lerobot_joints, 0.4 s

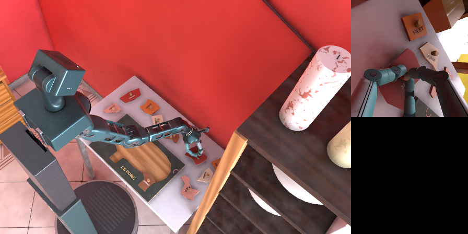R joints 22 30 52 -9 -45 128, 549 -299 53, -9 -64 -77, -91 -25 32, 9, tips 0 -16 152, 6 3 149, -14 8 152. Torso joints 765. Base. Camera -202 -645 1736, 42 30 -86, 68 -73 8
{"j1.pos": 21.7, "j2.pos": 30.5, "j3.pos": 51.5, "j4.pos": -8.8, "j5.pos": -45.1, "j6.pos": 128.4, "grip.pos": 6, "thumb_x.pos": 0.0, "thumb_y.pos": -15.6, "thumb_z.pos": 152.3, "index_x.pos": 5.6, "index_y.pos": 3.2, "index_z.pos": 149.0, "middle_x.pos": -14.0, "middle_y.pos": 8.1, "middle_z.pos": 151.9, "t1.pos": 765.2, "forward.pos": 0.0, "left.pos": 0.0, "turn_left.pos": 0.0}

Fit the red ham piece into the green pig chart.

{"j1.pos": 21.6, "j2.pos": 16.9, "j3.pos": 79.4, "j4.pos": -7.5, "j5.pos": -59.4, "j6.pos": 126.1, "grip.pos": 0, "thumb_x.pos": 0.0, "thumb_y.pos": -6.0, "thumb_z.pos": 147.7, "index_x.pos": 1.3, "index_y.pos": 1.4, "index_z.pos": 145.9, "middle_x.pos": -2.5, "middle_y.pos": 1.1, "middle_z.pos": 145.4, "t1.pos": 765.2, "forward.pos": -0.2, "left.pos": 0.0, "turn_left.pos": 0.0}
